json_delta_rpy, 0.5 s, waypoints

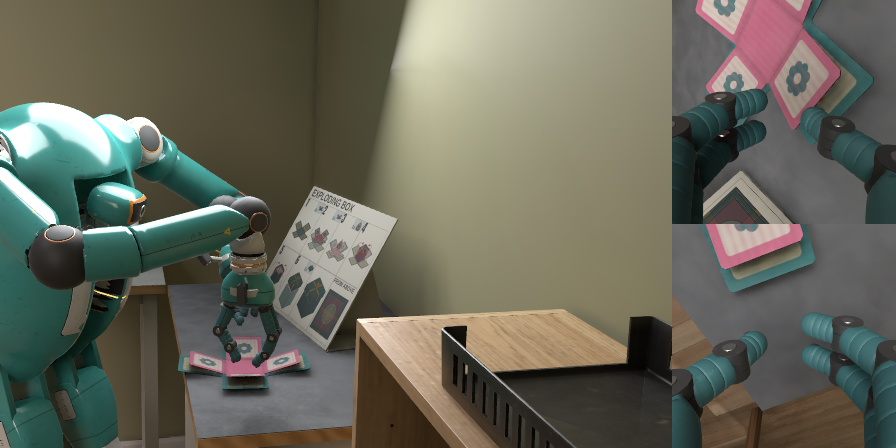R 505 -129 85, 0 0 -100, 98 22 0, 21, tips 0 -20 145, 12 19 147, -12 19 147. L 379 100 73, 45 -48 -75, -70 32 -63, 21, tips 0 20 146, 12 -19 146, -12 -19 146. Base. Camera 1119 -1318 593, -35 91 -20, 93 37 3

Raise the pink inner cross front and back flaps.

{"right": {"position": {"x": -5.3, "y": 8.2, "z": -5.7}, "rotation": {"roll": -0.2, "pitch": 0.0, "yaw": -0.3}, "thumb": {"thumb_x": 0.0, "thumb_y": -0.5, "thumb_z": 0.5}, "index": {"index_x": 0.0, "index_y": 0.1, "index_z": -0.8}, "middle": {"middle_x": 0.0, "middle_y": 0.1, "middle_z": -0.8}}, "left": {"position": {"x": -0.5, "y": -0.3, "z": 0.1}, "rotation": {"roll": 3.5, "pitch": 10.6, "yaw": 17.7}, "thumb": {"thumb_x": 0.0, "thumb_y": -0.4, "thumb_z": -0.1}, "index": {"index_x": 0.0, "index_y": -0.1, "index_z": -0.1}, "middle": {"middle_x": 0.0, "middle_y": 0.7, "middle_z": -0.1}}, "base": {"forward": 0.1, "left": -0.2, "turn_left": 0.0}}
